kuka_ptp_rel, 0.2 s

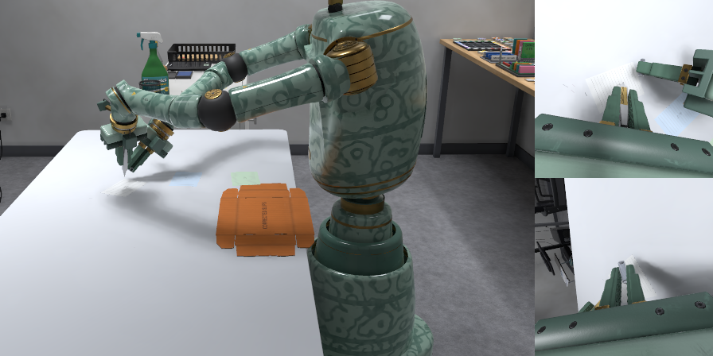R joints 80 20 -93 79 49 -51 148, 664 -24 802, 64 31 -71, -55 -46 -70, 10. L joints 84 13 -74 54 105 -80 4, 665 45 848, 16 -40 -90, -83 -55 10, 12. Torso joints 255. Base. Camera 307 1592 1405, -2 -93 -37, -100 2 0

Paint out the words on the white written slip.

R: PTP_REL {A1 -0.01, A2 -0.06, A3 0.00, A4 -0.17, A5 0.06, A6 0.10, A7 -0.13}
R: GRIP(0.4)
L: PTP_REL {A1 -0.04, A2 -0.14, A3 0.03, A4 -0.27, A5 -0.02, A6 0.03, A7 -0.15}
L: GRIP(0.3)
